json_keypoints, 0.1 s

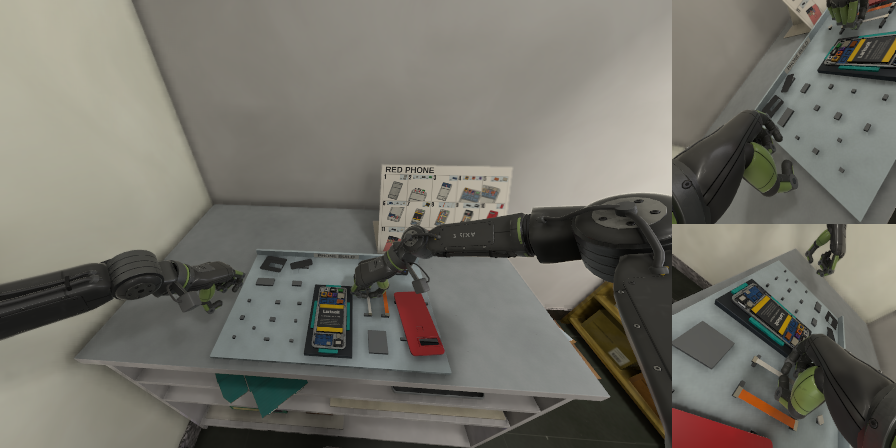R 482 -53 20, 1 0 -100, -5 100 0, 0, tips 17 38 106, 19 53 108, 7 44 68, -10 41 61, -21 40 55. L 419 299 70, 1 0 -100, -90 44 -1, 18, tips 17 -24 106, 17 -70 107, 6 -43 74, -10 -40 66, -21 -39 59. Base. Camera 109 8 560, 79 6 -61, 7 -100 0
{"right": {"points": [481.1, -52.7, 140.4, 482.6, -62.8, 20.4, 481.6, -42.8, 20.3], "thumb": [17.3, 37.5, 105.7], "index": [19.0, 53.1, 107.6], "middle": [6.6, 43.7, 68.3], "ring": [-9.6, 40.9, 61.2], "little": [-21.4, 40.1, 55.2]}, "left": {"points": [418.0, 299.3, 190.0, 401.8, 307.8, 69.8, 436.2, 291.1, 70.1], "thumb": [16.7, -23.6, 106.3], "index": [17.0, -70.2, 107.4], "middle": [6.4, -43.3, 74.4], "ring": [-10.2, -40.0, 66.2], "little": [-21.1, -39.4, 59.4]}, "base": [0.0, 0.0, 0.000]}

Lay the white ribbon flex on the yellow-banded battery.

{"right": {"points": [476.8, -46.8, 149.0, 478.2, -56.9, 29.0, 477.3, -37.0, 29.0], "thumb": [18.2, 39.3, 105.5], "index": [18.7, 52.3, 107.1], "middle": [6.5, 43.6, 68.7], "ring": [-9.7, 41.1, 61.1], "little": [-21.3, 40.0, 54.7]}, "left": {"points": [417.9, 299.2, 190.1, 401.6, 307.8, 69.9, 436.4, 291.0, 70.2], "thumb": [16.6, -23.4, 106.3], "index": [16.5, -70.9, 107.1], "middle": [6.4, -43.4, 73.8], "ring": [-10.4, -40.2, 65.6], "little": [-21.6, -39.4, 59.8]}}
